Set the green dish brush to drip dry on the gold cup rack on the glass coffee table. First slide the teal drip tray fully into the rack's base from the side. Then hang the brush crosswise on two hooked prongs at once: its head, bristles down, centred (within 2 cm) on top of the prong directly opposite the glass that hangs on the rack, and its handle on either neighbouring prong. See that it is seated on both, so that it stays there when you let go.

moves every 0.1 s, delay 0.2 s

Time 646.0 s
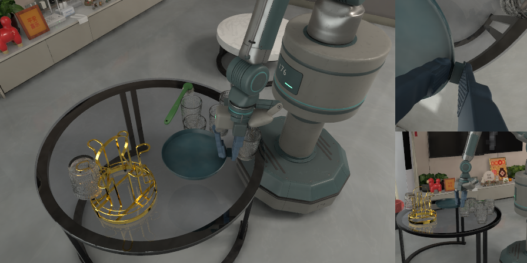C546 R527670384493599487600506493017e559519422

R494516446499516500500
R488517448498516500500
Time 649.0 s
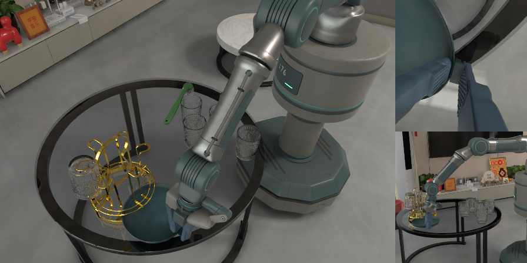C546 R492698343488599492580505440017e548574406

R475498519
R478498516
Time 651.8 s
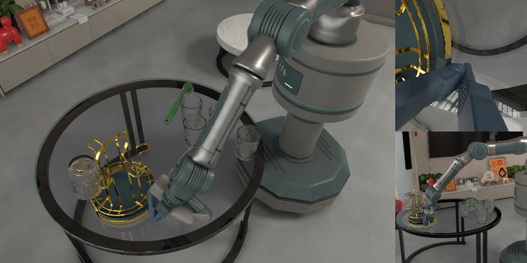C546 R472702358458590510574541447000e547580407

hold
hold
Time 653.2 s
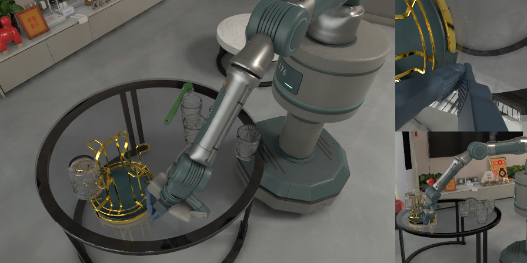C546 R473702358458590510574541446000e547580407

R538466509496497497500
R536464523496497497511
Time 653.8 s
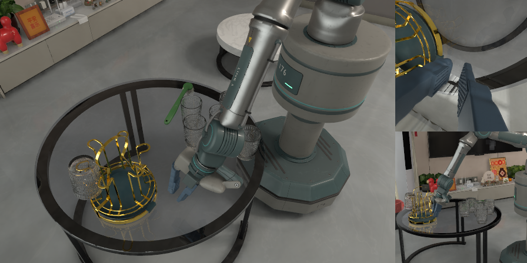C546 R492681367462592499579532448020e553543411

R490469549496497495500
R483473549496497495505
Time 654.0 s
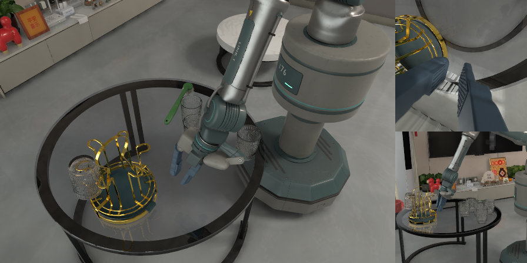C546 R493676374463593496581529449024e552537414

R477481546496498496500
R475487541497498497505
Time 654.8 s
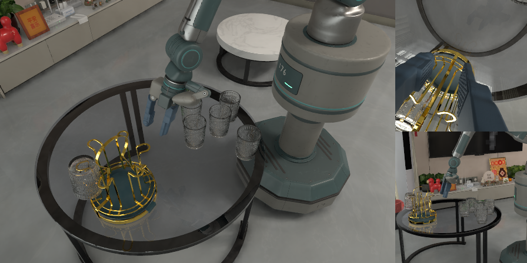C546 R475665408474595483586516452040e540523442

R489512553496496497500
R499514554496496497500
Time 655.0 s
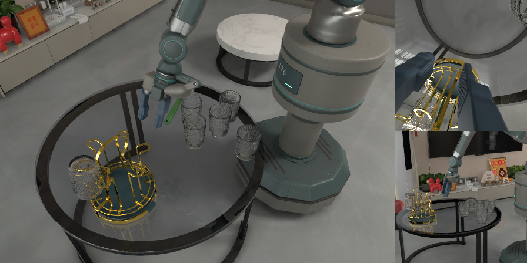C546 R470667418477595480588511453040e535525449

R506516555496497496503
R513516554496497496500
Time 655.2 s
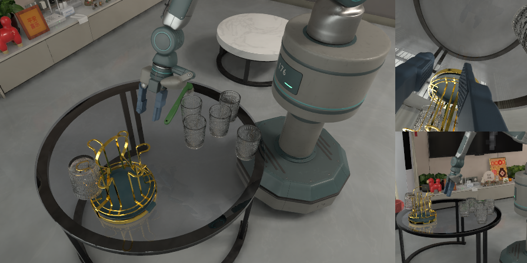C546 R468671432480595476589507456040e529527461

R518517553496497496500
R521518550496497496500
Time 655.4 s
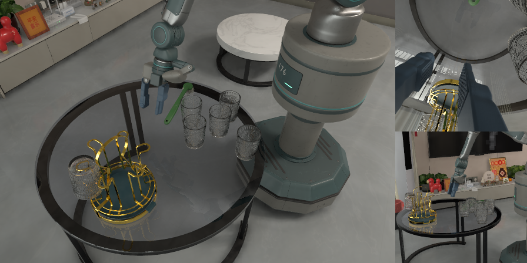C546 R470675443484595472590503457043e526529469

R523520549497497496500
R523522545497496496500
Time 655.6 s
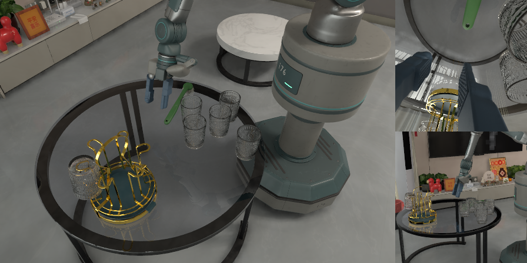C546 R474677451486594470591500459043e525530473

R522524540497497496500
R516522528498498497500
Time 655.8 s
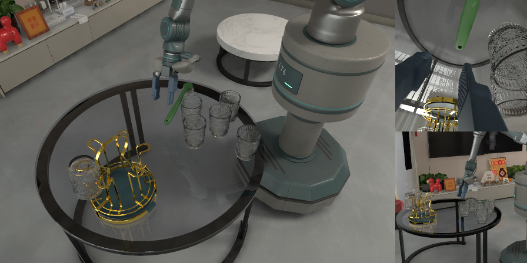C546 R479683463491594466592495461043e523534484

R511518516499498498500
R506510506
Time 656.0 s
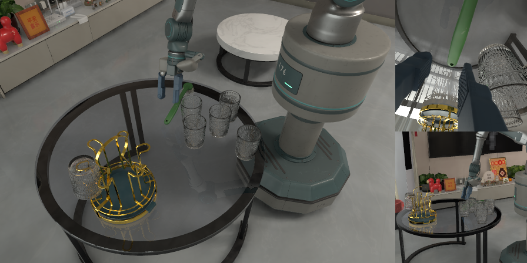C546 R482687468493593464592493463043e522536488

hold
hold
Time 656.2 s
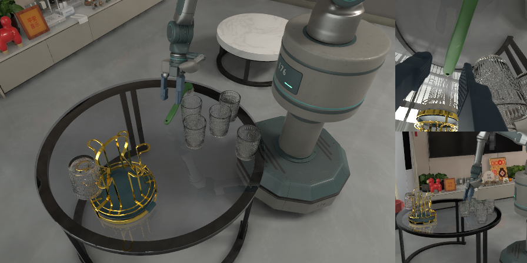C546 R484691471495593463593491464043e520540492

R501499500
hold
hold
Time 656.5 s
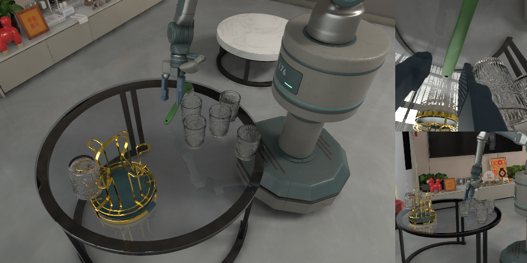C546 R484691471495593463593491464043e520540492

hold
R501499499
hold
R501499499
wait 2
R500505499
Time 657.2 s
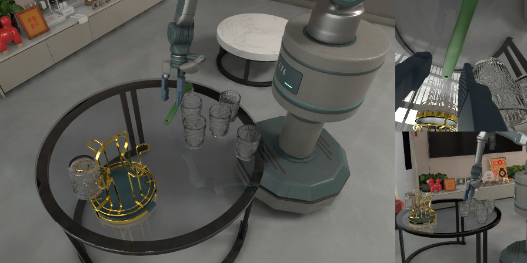C546 R484691471495593464593491464043e520541492

R500512499
R500519499500501500500
R500521499
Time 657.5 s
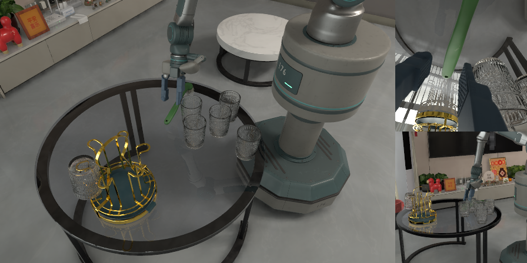C546 R484693471495593464593491464043e519543492

R501519500
R501513500
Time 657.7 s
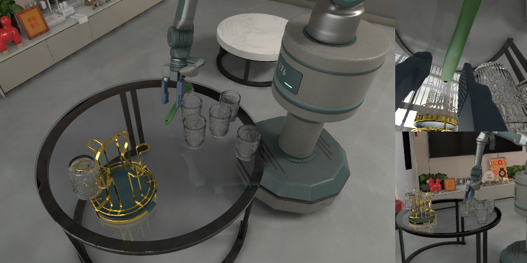C546 R484697471495593464593491463043e517547492

R501506500
hold
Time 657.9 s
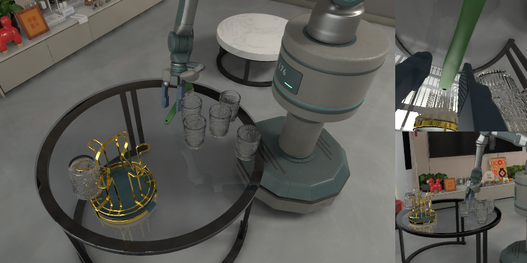C546 R484701471495593464593491463043e516550492

hold
R500498500500500500460
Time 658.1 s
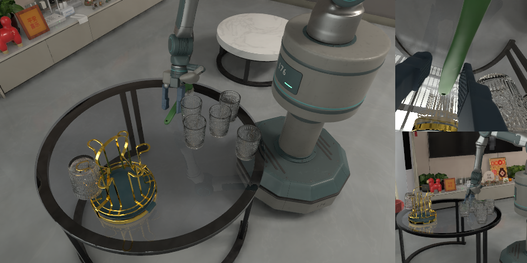C546 R484702471495593464593491463043e516550492

R501499500500500500460
R501499500500500500460
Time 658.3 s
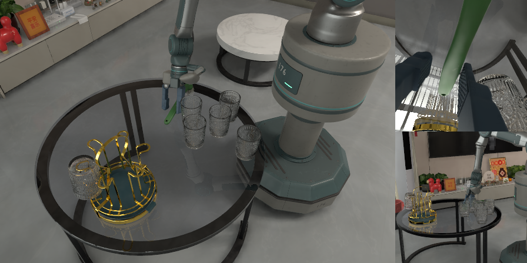C546 R484702471495593464593491463043e516550492

R501499500500500500465
hold
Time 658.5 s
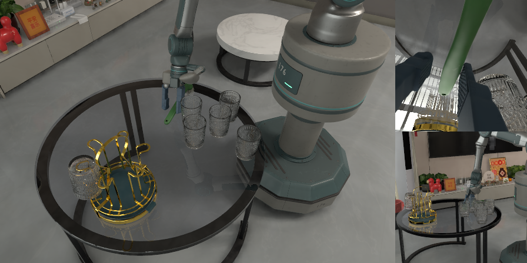C546 R484702471495593464593491463025e516551492

hold
hold
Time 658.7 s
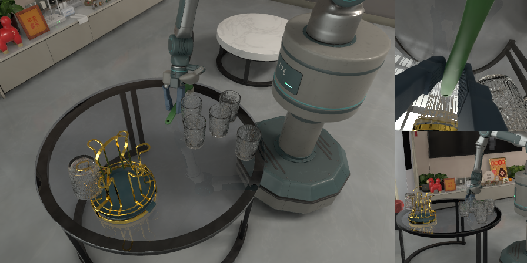C546 R484702471495593463593491463023e516551492

hold
R499491499
R496483497501502501500
R490476495501508501500
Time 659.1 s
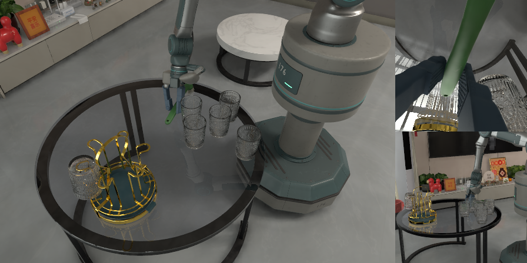C546 R484702471495593463593491463023e516550492

R484474493502514500500
R479473491502517500500
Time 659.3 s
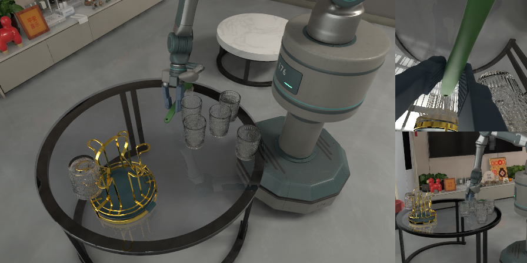C546 R483698470493593464592492461023e518546491

R476473489502519501500
R475474488502520501500
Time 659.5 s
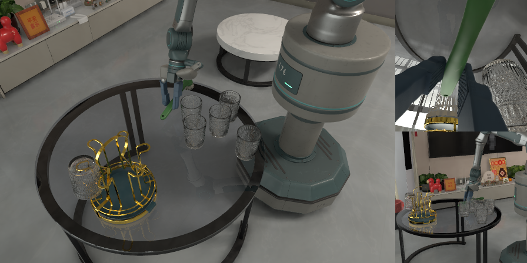C546 R480694469490593465588492454023e518544490

R474475487502520500500
R474477486502520500500
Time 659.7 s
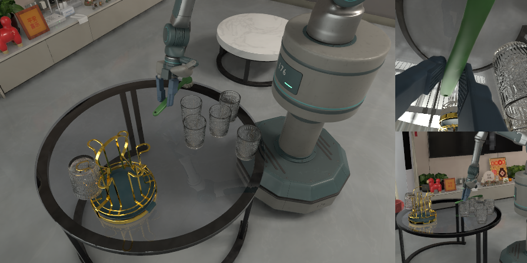C546 R473688467484594469579493439023e521538485

R474477484502520500500
R477478482502520500500
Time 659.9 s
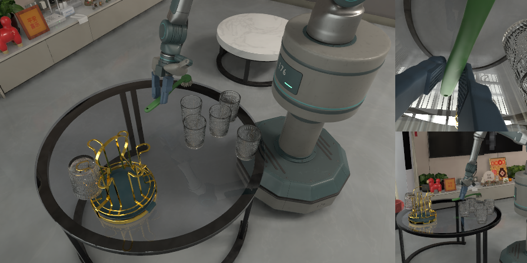C546 R468683464481594473570494429023e522535481

R478478481503520500500
R481480480502519500500
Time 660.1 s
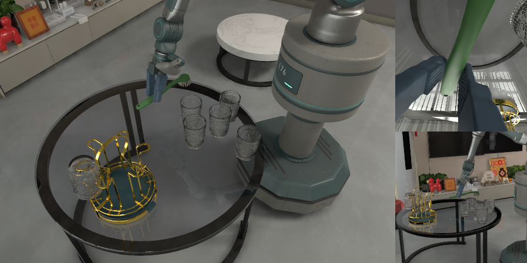C546 R462679461477595478559495419023e523533477

R483481479502518500500
R485482477502518499500
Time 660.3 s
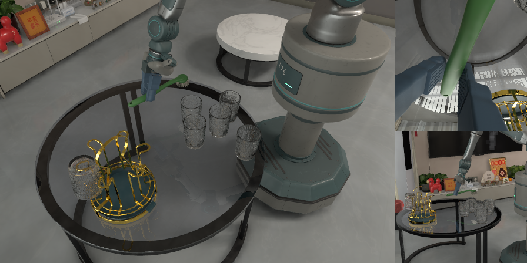C546 R458675457475595483547497412023e525531473

R486482475502519499500
R488483473502520499500
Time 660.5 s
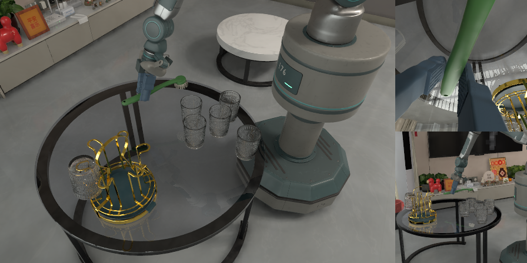C546 R455672454473595486539497408023e525531471

R489483472502521499500
R491484471502521499500
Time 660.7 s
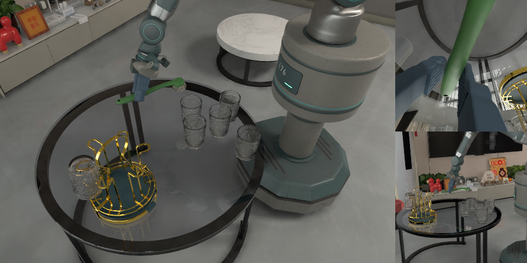C546 R451668447473596492523498403023e527530463

R492485470501521499500
R493486469501520499500
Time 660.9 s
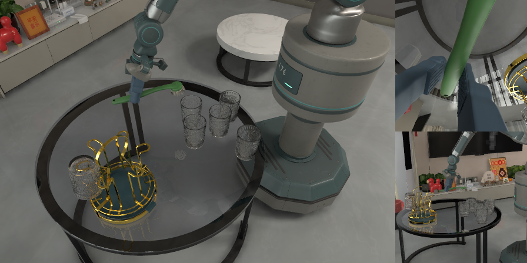C546 R449665441473596497509500400023e528531458

R493485469501520499500
R494486468501520498500
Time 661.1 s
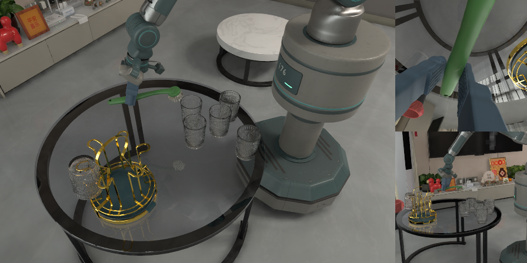C546 R447662435474596502494501400023e529532454

R494486468501520498500
R493488467501520498500
